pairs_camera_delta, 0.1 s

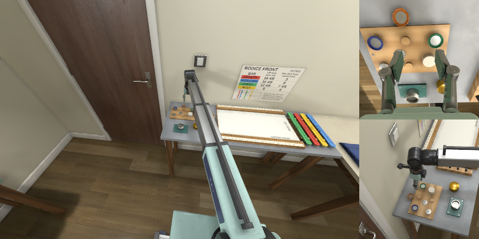R 72 -160 1110, 1 67 74, 99 9 -9, 52. Camera 792, 0 -70 -71

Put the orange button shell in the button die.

position x=-25 y=-3 z=+44 rotation rx=+0.6 ry=-0.1 rz=+0.0
